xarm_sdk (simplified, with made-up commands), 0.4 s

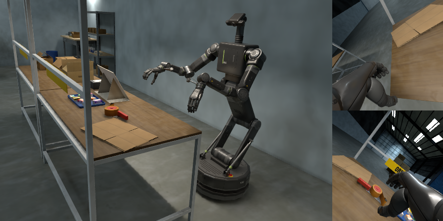R 626 -306 1019, 56 14 -82, 79 20 57, 68, tips 15 5 125, 21 88 126, 4 89 125, -12 89 122, -27 88 109. L 560 195 926, -1 -4 -100, -88 -48 3, 68, tips 15 -5 124, 21 -89 126, 4 -89 125, -13 -89 122, -27 -91 109. Base. Camera 1640 1540 1491, -51 -79 -32, -85 53 5
right.set_servo_cartesian([626.2, -306.2, 1018.9, 145.0, 0.3, 104.1])
right.set_gripper_position(602)
right.move_thumb(15.0, 5.5, 124.7)
right.move_index(21.0, 88.3, 125.7)
right.move_middle(4.1, 88.5, 125.3)
right.move_ring(-12.4, 88.9, 121.7)
right.move_little(-27.1, 88.1, 109.5)
left.set_servo_cartesian([560.0, 194.9, 926.0, 178.3, -1.4, -61.2])
left.set_gripper_position(605)
left.move_thumb(14.9, -5.3, 124.5)
left.move_index(20.7, -88.5, 125.8)
left.move_middle(4.1, -88.6, 125.3)
left.move_ring(-12.6, -88.8, 121.6)
left.move_little(-27.3, -90.9, 108.6)
base.move(0.0, 0.0, 0.0)

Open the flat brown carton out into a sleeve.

right.set_servo_cartesian([611.3, -309.6, 992.4, 150.7, 0.0, 105.0])
right.set_gripper_position(600)
right.move_thumb(15.2, 5.2, 124.6)
right.move_index(20.9, 88.3, 125.2)
right.move_middle(4.0, 88.1, 125.3)
right.move_ring(-12.4, 88.7, 121.7)
right.move_little(-27.4, 90.9, 108.4)
left.set_servo_cartesian([542.0, 163.0, 901.3, 176.4, -0.7, -43.8])
left.move_thumb(15.3, -5.7, 124.6)
left.move_index(21.5, -89.3, 125.8)
left.move_middle(4.1, -88.2, 124.9)
left.move_ring(-12.6, -88.6, 121.6)
left.move_little(-27.4, -91.8, 108.5)
base.move(-0.1, 0.1, 0.0)
